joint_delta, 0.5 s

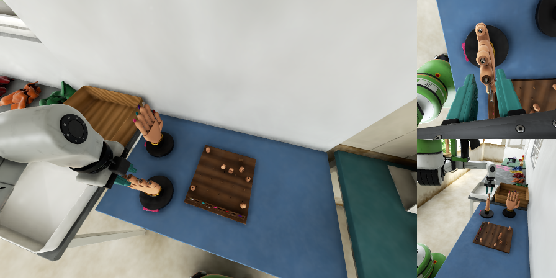R joints -106 83 91 85 -83 -88 110, 582 455 1046, 0 -1 -100, 100 2 0, 28. Torso joints 535. Base. Head 10 59. Camera 509 207 1440, 51 9 -86, 17 -99 0

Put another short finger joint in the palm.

R516503505623501489361500 T499 B500500500 E500500
